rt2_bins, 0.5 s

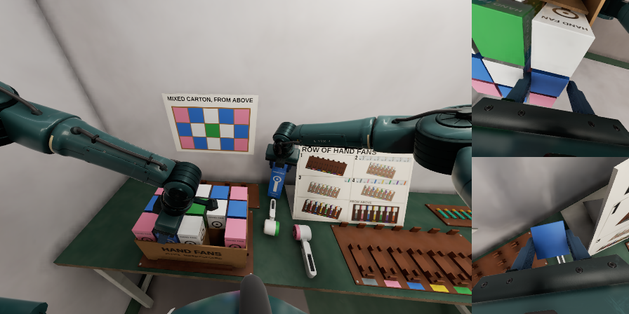R 628 -129 164, 39 -12 -91, -28 -96 0, 55. L 340 216 164, 4 41 -91, -100 -1 -4, 65. Base. Head 5 36. Camera 117 7 578, 80 7 -59, 9 -100 0

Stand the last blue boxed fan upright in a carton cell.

0 123 132 212 128 128 128 134 127 130 147 128 128 128 115 128 128 128 128 128
